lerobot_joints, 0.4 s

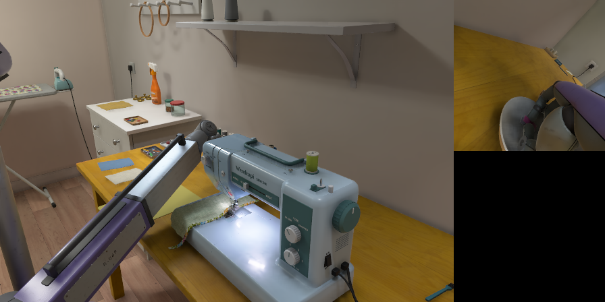R joints -62 105 256 -49 -105 82, 511 560 14, 14 -10 -98, 82 -55 17, 0, tips 17 37 104, 20 56 103, 7 32 73, -8 29 67, -16 31 59. Torso joints 190. Camera 467 -530 579, -1 93 -37, 100 0 -2
{"j1.pos": -62.0, "j2.pos": 105.5, "j3.pos": 256.3, "j4.pos": -48.8, "j5.pos": -104.9, "j6.pos": 82.4, "grip.pos": 0, "thumb_x.pos": 17.5, "thumb_y.pos": 37.4, "thumb_z.pos": 104.0, "index_x.pos": 19.7, "index_y.pos": 56.4, "index_z.pos": 103.2, "middle_x.pos": 6.6, "middle_y.pos": 32.2, "middle_z.pos": 73.3, "ring_x.pos": -7.9, "ring_y.pos": 28.7, "ring_z.pos": 66.9, "little_x.pos": -16.4, "little_y.pos": 30.8, "little_z.pos": 58.8, "t1.pos": 189.7}

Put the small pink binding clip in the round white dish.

{"j1.pos": -62.0, "j2.pos": 104.5, "j3.pos": 252.2, "j4.pos": -48.5, "j5.pos": -104.1, "j6.pos": 83.3, "grip.pos": 0, "thumb_x.pos": 18.1, "thumb_y.pos": 39.6, "thumb_z.pos": 102.0, "index_x.pos": 20.2, "index_y.pos": 52.7, "index_z.pos": 101.2, "middle_x.pos": 6.6, "middle_y.pos": 32.2, "middle_z.pos": 73.1, "ring_x.pos": -8.1, "ring_y.pos": 28.8, "ring_z.pos": 65.0, "little_x.pos": -15.8, "little_y.pos": 30.9, "little_z.pos": 59.8, "t1.pos": 189.7}
